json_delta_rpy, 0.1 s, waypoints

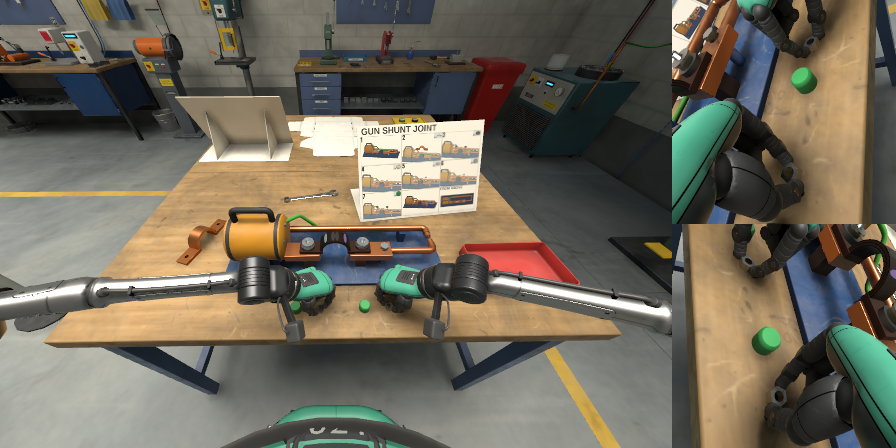R 351 -127 3, 0 0 -100, 58 82 0, 7, tips 15 31 124, 16 60 125, 7 45 63, -10 43 56, -22 41 51. L 344 38 3, -1 -1 -100, -58 82 0, 7, tips 16 -31 124, 16 -60 125, 7 -45 62, -10 -43 56, -22 -42 50. Base. Head 0 42. Camera 102 0 521, 71 0 -70, 0 -100 0

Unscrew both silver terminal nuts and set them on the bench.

{"right": {"position": {"x": 16.4, "y": 7.1, "z": 43.4}, "rotation": {"roll": -0.4, "pitch": 0.5, "yaw": 15.5}, "grip": 0.20, "thumb": {"thumb_x": 0.0, "thumb_y": -10.5, "thumb_z": 0.0}, "index": {"index_x": -1.0, "index_y": 11.7, "index_z": 0.1}, "middle": {"middle_x": 0.0, "middle_y": 0.0, "middle_z": 2.0}, "ring": {"ring_x": 0.0, "ring_y": -1.0, "ring_z": 2.0}, "little": {"little_x": 1.0, "little_y": -2.0, "little_z": 3.0}}, "left": {"position": {"x": 12.8, "y": 3.1, "z": 38.6}, "rotation": {"roll": 0.5, "pitch": 0.0, "yaw": 7.2}, "grip": 0.21, "thumb": {"thumb_x": -0.1, "thumb_y": 10.3, "thumb_z": 0.0}, "index": {"index_x": -1.0, "index_y": -11.2, "index_z": 0.0}, "middle": {"middle_x": 0.0, "middle_y": 0.0, "middle_z": 2.0}, "ring": {"ring_x": 0.0, "ring_y": 1.0, "ring_z": 2.0}, "little": {"little_x": 0.7, "little_y": 1.0, "little_z": 0.7}}, "base": {"forward": 0.4, "left": -0.6, "turn_left": 0.0}, "head": {"pan": -0.1, "tilt": -0.3}}
